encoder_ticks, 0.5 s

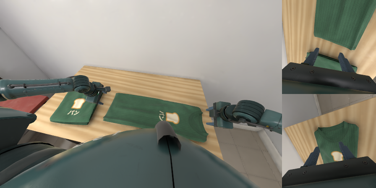R joints 64 73 -88 125 -129 63 -30, 411 -298 152, 38 1 -93, -93 -1 -38, 64. L joints 72 76 -98 122 53 -59 -31, 413 330 148, 37 2 -93, -93 -2 -37, 64. Torso joints 500. Base. Head 12 50. Camera 105 16 623, 63 13 -77, 21 -98 0
2773,2883,1044,3465,575,2762,1710,64,2872,2917,931,3436,2648,1376,1690,64,500,0,0,2048,2185,2617

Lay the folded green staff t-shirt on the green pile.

2773,2880,1044,3462,577,2763,1708,64,2872,2915,931,3432,2650,1377,1689,64,500,-6,-1,2048,2183,2615
